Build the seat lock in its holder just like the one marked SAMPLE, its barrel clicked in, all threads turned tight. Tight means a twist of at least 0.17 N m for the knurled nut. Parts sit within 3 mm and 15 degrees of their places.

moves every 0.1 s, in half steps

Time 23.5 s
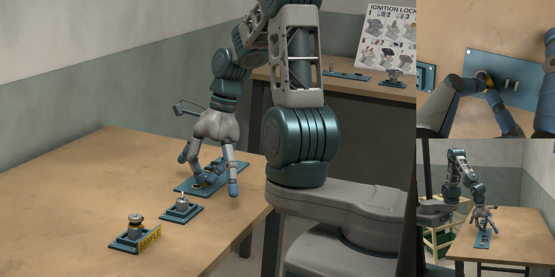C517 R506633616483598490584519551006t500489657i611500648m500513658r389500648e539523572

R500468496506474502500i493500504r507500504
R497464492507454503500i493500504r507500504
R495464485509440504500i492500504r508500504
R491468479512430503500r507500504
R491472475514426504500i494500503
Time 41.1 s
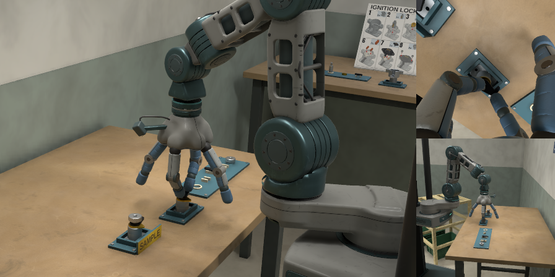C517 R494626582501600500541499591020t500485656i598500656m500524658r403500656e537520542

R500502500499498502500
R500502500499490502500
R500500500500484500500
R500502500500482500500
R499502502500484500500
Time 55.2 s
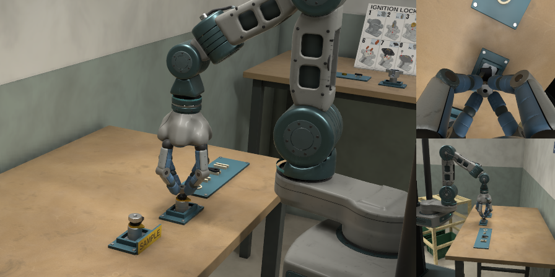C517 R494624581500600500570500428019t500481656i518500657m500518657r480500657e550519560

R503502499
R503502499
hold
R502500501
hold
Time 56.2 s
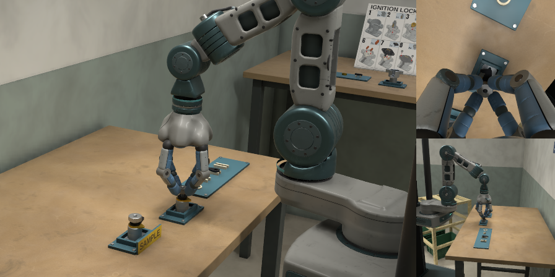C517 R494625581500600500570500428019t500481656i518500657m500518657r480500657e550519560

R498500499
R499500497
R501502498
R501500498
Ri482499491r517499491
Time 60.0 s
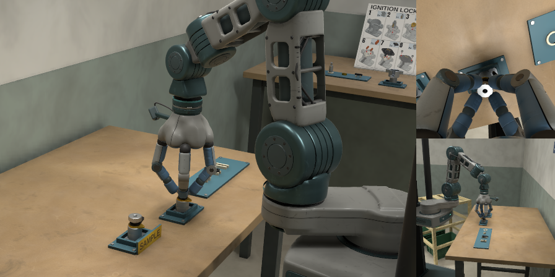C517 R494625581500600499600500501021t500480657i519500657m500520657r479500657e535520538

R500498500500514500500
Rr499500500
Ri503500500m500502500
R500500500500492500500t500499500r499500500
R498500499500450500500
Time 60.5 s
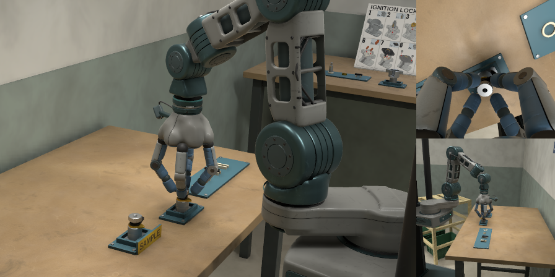C517 R494625581500600499599500490029t500476657i524500657m500524657r476500657e535520538

R499500497500404500500m500501500
R498500499500380500500i501500500
R500500500500376500500
R500502500500376500500
R500500500500376500500
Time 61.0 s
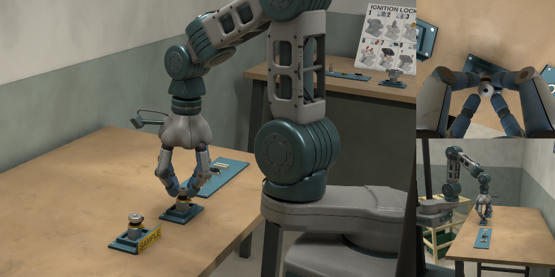C517 R494625581501600500571500570030t500475657i525500658m500525657r475500657e537520540

R500500500500376500500e507498505
R500500500500376500500
R500500500500376500500
R500500500498376499500
R500500500498376499500
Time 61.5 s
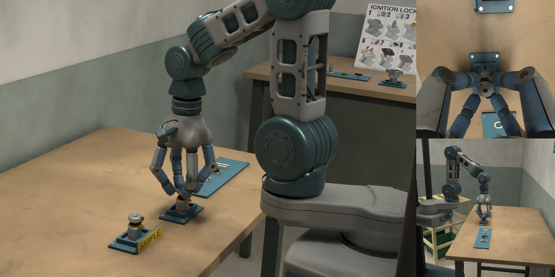C517 R494625581500600501458500591030t500475657i525500658m500525657r475500657e539519542

R500500500500376500500
R500500500500376500500
R500500500500376500500
R500500500500378500500
R500498500500378500500
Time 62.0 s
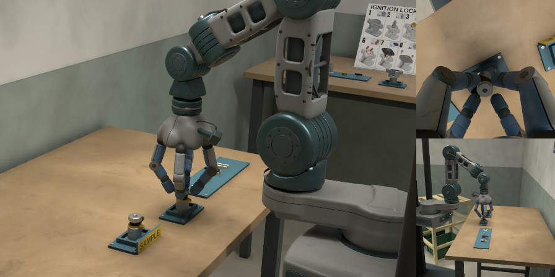C517 R493625581500600501401500513030t500475657i525500658m500525657r475500657e543519547

R500498500500376500500
R502500501500376500500
R502500501500376500500e509500519
R500500500500376500500
R498500499500376500500
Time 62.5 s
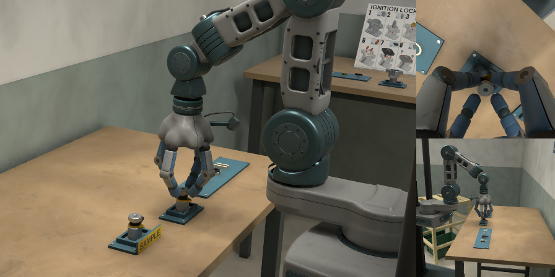C517 R494625581499600500454500411030t500475657i525500658m500525657r475500657e546519553

R500500500500376500500
R502500501500376500500
R500500500500376500500t500504500i495500500m500496500r504500500
R500500500500376500500
R500500500500386500500i495500500m500496500
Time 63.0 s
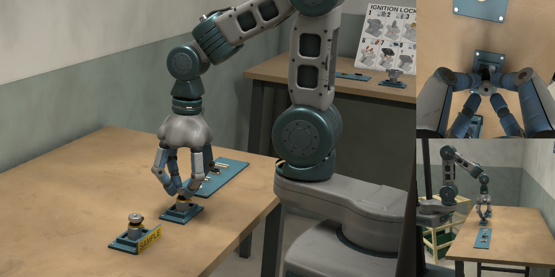C517 R494625581500600499560500420025t500478657i522500658m500522657r477500657e549519560

R500500500500426500500t500504501i495500500m500495501r504500501
Rt500499500i500500499m500495500r504500500
Rm500499500r504500500
Rt500503498i494500497m500495497r504500498
Rt500508497i487500495m500490494r509500495
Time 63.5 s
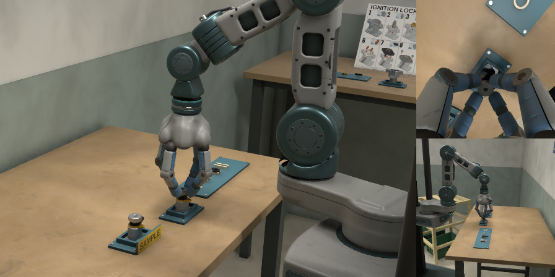C517 R494625581500600499582500443023t500479657i521500657m500520658r480500658e550519562

Rt500509497i486500495m500488494r510500495
Ri488500495r510500495
hold
R500500500500514500500i488500495r510500495
R500500500500558500500
R498500499500600500500i487500494m500488495r511500495
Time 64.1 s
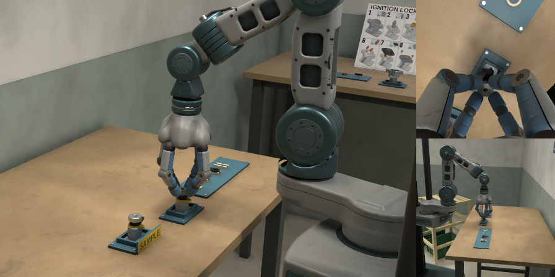C517 R494625581500600499571500430020t500481657i519500657m500519657r481500657e549519561

R498500499500620500500t500508496i486500493m500487494r512500494
R498500499500624500500t500509496i484500492m500485493r513500493
R500500500500626500500r514500493
R499500502500624500500
R499500502500620500500
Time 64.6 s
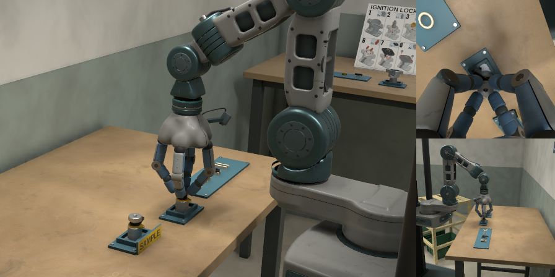C517 R493625581499600500470499405019t500481657i519500657m500519657r481500657e547519555

R499500502500620500500i483501492
R500500500500622500500
R500500500500622500500
R501500503500624500500e482502471
R501500503500624500500
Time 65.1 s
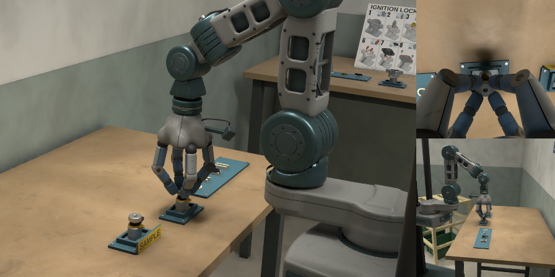C517 R493625581499600500404499472019t500481657i519500658m500519657r481500657e544519549

R500500500500624500500
R500500500500624500500
R502500501500624500500
R502500501500624500500i483501491m499485493r513501494
R500500500500624500500
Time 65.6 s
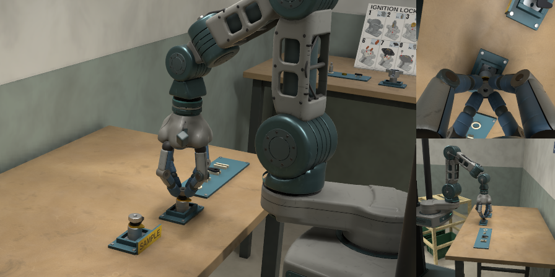C517 R494625581500600501441500581019t500481657i519500658m500519657r481500657e540519544

R500500500500624500500
R500500500500624500500t500510496i483501492m499486493r513501494
R502500501500624500500i483501492m499486493r513501494
R501500498500624500500i483501491m499486492r513501493
R501500498500624500500i483501491m499486493r513501493
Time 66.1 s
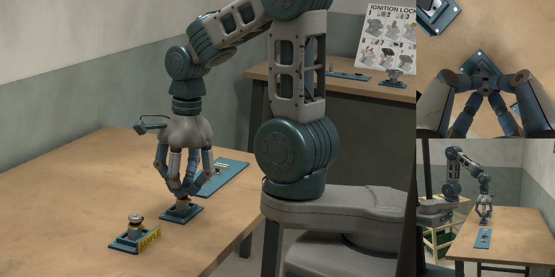C517 R494625581501600500547500588019t500481657i519500657m500519657r481500657e537520540

R501500498500624500500i483501491m498485493r513501494
R501500498500624500500t500507497i488501494m499490495r509501496
R501500498500624500500t500502499i496500499m500497499r503500499
R500500500500612500500t500499500i501500500m500501500r499500500
R500500500500570500500t500497500i503500500m500503500r497500500
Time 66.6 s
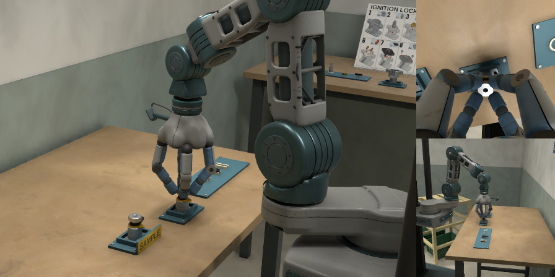C517 R494625581500600499600500509021t500480657i520500658m500520658r480500657e535520538

Rt500496500i504500500m500504500r496500500
hold
Ri503500500m500503500
Rt500499500
Rt500499500r499500500
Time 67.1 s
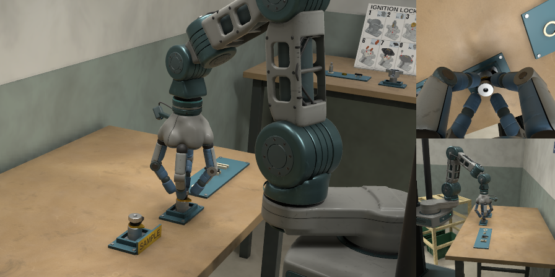C517 R494625581500600499599500489029t500476657i524500658m500524658r476500657e535520538

Rr499500500
hold
R500500500500474500500
R499498502500428500500
R499498502500392500500
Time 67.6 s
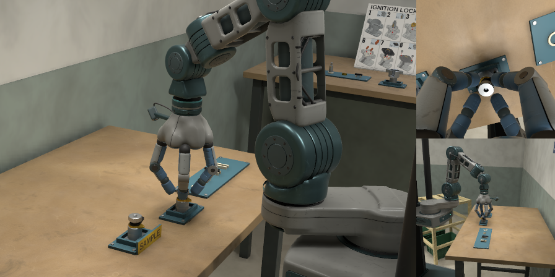C517 R494625581500600499599500511031t500475657i525500658m500525658r475500657e535520538

R499500502500378500500
R500500500500376500500
R500500500500376500500
R500500500500376500500
R500500500500376500500
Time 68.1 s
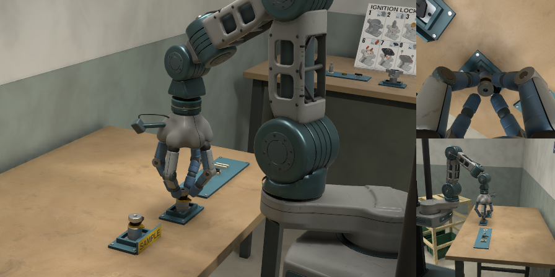C517 R494625581501600500534500594031t500475657i525500658m500525658r475500657e538519541

R500500500500376500500
R500500500500376500500
R500500500498376499500e509500510
R502500501498376499500
R500500500500376500500
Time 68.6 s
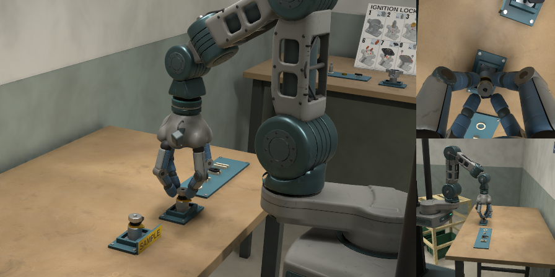C517 R494625581500600500439500579031t500475657i525500658m500525658r475500657e540519544

R500500500500376500500
R500498500500376500500
R500500500500376500500
R502500501500376500500
R500500500500376500500
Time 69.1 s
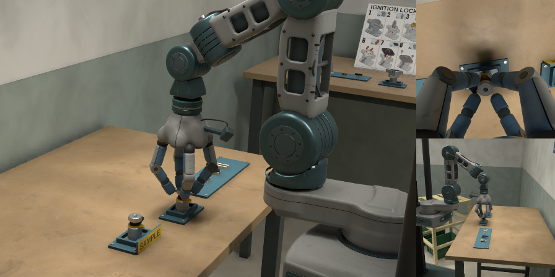C517 R494625581500600500402500480031t500475657i525500658m500525658r475500657e545519549

R500500500500376500500
R500500500500376500500
R500500500500376500500
R500500500500376500500
R500500500500378500500e507498520
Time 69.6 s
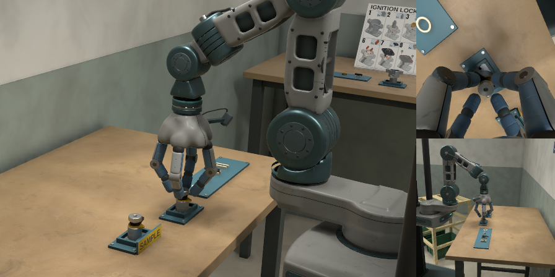C517 R494625581500600500486500401031t500475657i525500658m500525658r475500657e548519556

R500500500500378500500
R500500500500376500500t500505500i494500500m500495500r505500500
R501500503500376500500
R501500503500402500500t500505500i494500500m500495500
R500500500499450502500t500505500i494500500m500499500r505500500
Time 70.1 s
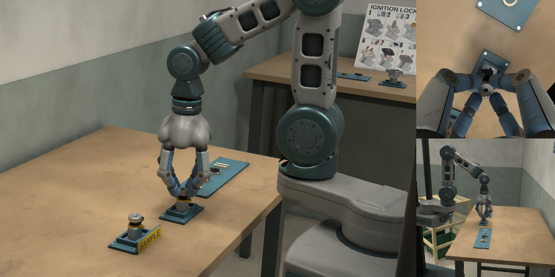C517 R494625581500600500579500438023t500479658i521500658m500521658r479500658e550519562

Rt500502499i496500498m500496498r503500498
Rt500505497i490500495m500490495r509500496
Rt500508495i485500491m500484492r514500492
Rt500509495i484500491m500484492r515500492
Rm500485493
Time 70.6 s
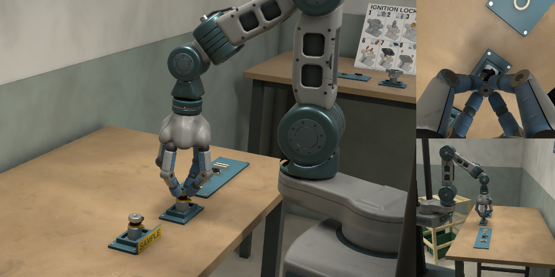C517 R494625581500600499582500443019t500481656i519500657m500520657r481500657e550519563

Rr514500493
R500500500500506500500
R500500500500544500500
R499500502500590500500e496500494
R499500502501618498500
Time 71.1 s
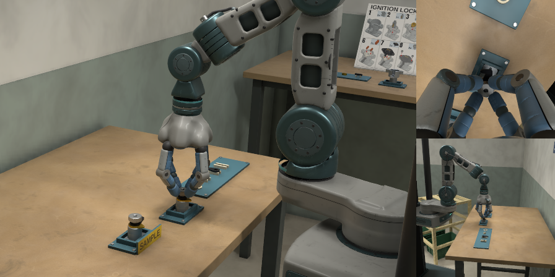C517 R494625581499600499561500421019t500481656i519500657m500520657r481500657e550519562

R499500502500624500500
R500500500500624500500
R500500500500624500500
R500500500500624500500
R502500501500624500500
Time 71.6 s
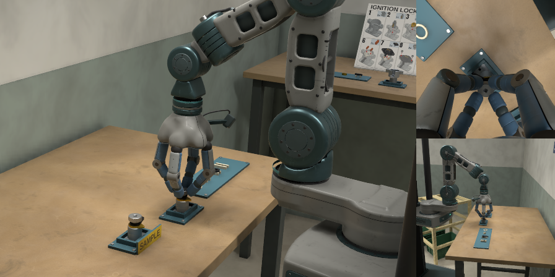C517 R494625581499600500455500410019t500481656i519500657m500520657r481500657e548519556

R502500501500622500500e482500464
R502500501501620498500
R501500498501620498500
R500500500500622500500
R502500501500624500500
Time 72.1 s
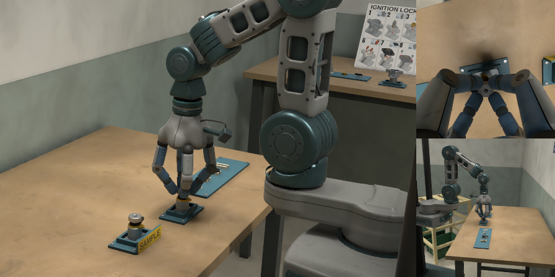C517 R494625581500600501400500498019t500481656i519500657m500520657r481500657e544519549

R501500498500624500500
R501500498500624500500
R500500500500624500500
R500500500500624500500
R500500500500624500500
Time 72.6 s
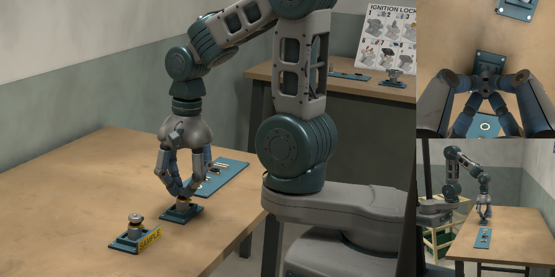C517 R494625581501600501445500583019t500481656i519500657m500520657r481500657e540519544

R501500498500624500500
R501500498500624500500
R498500499500624500500
R497500501502624501500
R498500499502624501500
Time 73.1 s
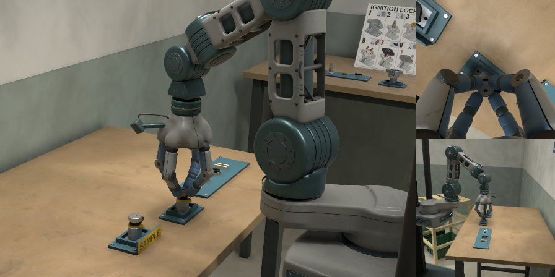C517 R494625581501600500560500580019t500481656i519500657m500520657r481500657e537519541

R500498500500624500500t500506497i487500494m500487494r512500494
R499498502499624502500t500503499i495500498m500495498r505500498
R499500502502620501500t500499500i501500500m500501500r499500500
R500500500502584501500t500497500i503500500m500503500r497500500
R500500500500538500500t500497500i503500500m500503500r497500500
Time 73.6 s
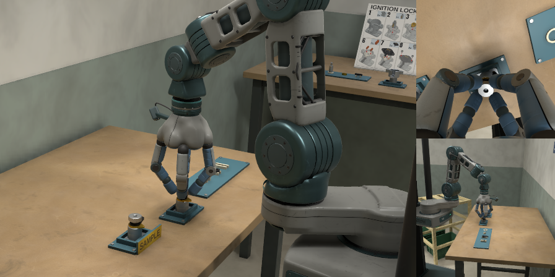C517 R493625581500600500600500492023t500480657i521500658m500522657r479500657e535520538

hold
Rt500499500
Rt500499500i502500500m500501500r499500500
Rt500498501i502500500m500501500r498500500
R500498500500480500500i502500500m500501500
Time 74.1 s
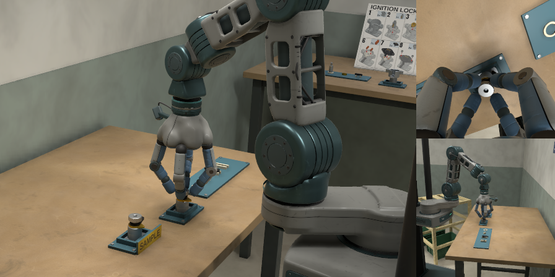C517 R493625581500600499599500488028t500477657i524500658m500524657r476500657e535520539

R502498501500436500500t500498501m500501500
R502498501500396500500
R502500501500378500500
R500500500500376500500
R500500500500376500500
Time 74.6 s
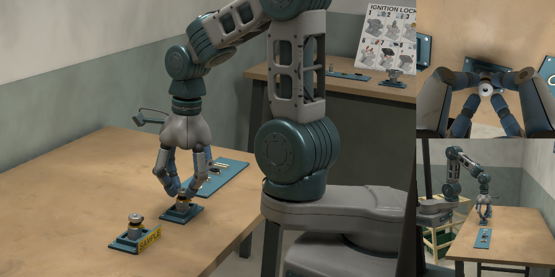C517 R494625581500600500574500567030t500475658i525500658m500525657r475500657e537519540

R500500500500376500500
R500500500500376500500
R500500500500376500500
R500498500500376500500
R500500500498376499500e509500510
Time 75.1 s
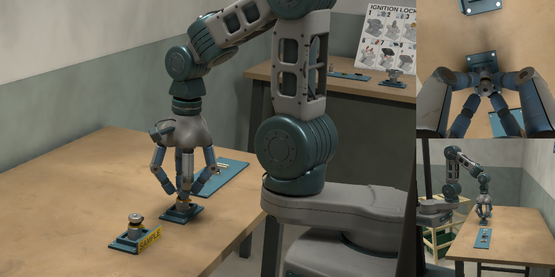C517 R494625581500600501473499596031t500475658i525500658m500525657r475500657e540519543

R500500500498376499500
R500500500500376500500
R501500503500376500500
R502500501500376500500
R500500500500376500500
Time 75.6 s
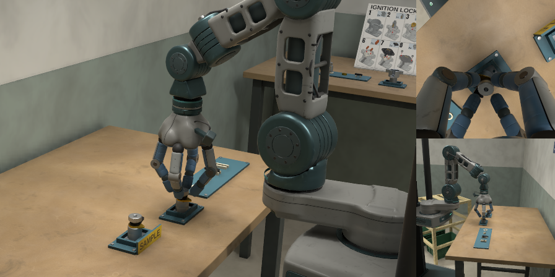C517 R494625581500600500402500518031t500475658i525500658m500525657r475500657e543519548

R500498500500376500500
R500498500500376500500
R500500500500378500500
R500500500500378500500
R500500500500376500500
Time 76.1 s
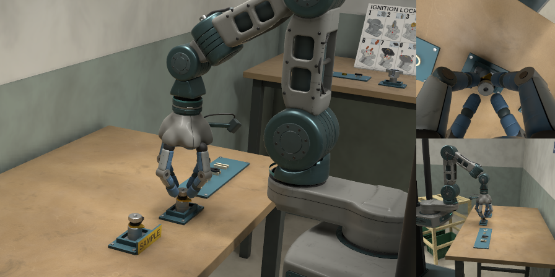C517 R494625581500600500440500420031t500475658i525500658m500525657r475500657e547519554

R500500500500376500500
R500500500500376500500
R500500500500376500500
R500500500500376500500t500505500i494500500m500495500r504500500e508500518
R500502500500376500500
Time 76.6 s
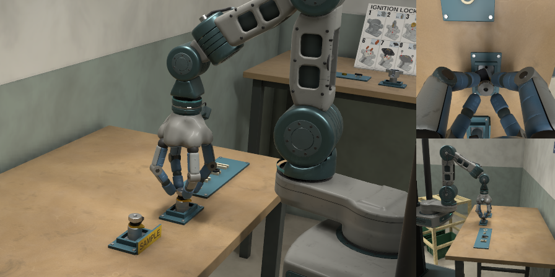C517 R494625581500600500536500407030t500475658i525500658m500525657r475500657e549519561

R500502500499396502500t500506500r504500500
R501500503499440502500t500506500m500495500r504500500
Rt500500499i499500499m500499500r502500500
Rt500504498i493500497m500493497r506500498
Rt500508495i488500494m500487493r511500494
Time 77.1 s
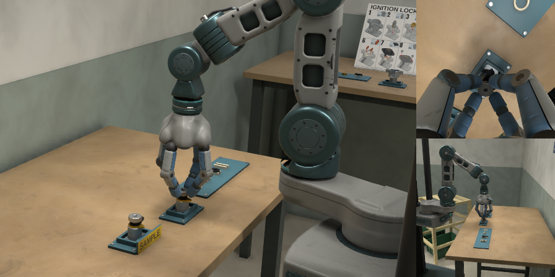C517 R494625581500600500582500443022t500480658i520500658m500521658r479500658e551519563

Rt500511495i484500492m500483491r515500492
Rm500484492
hold
hold
R500500500500550500500i486500493e499500502
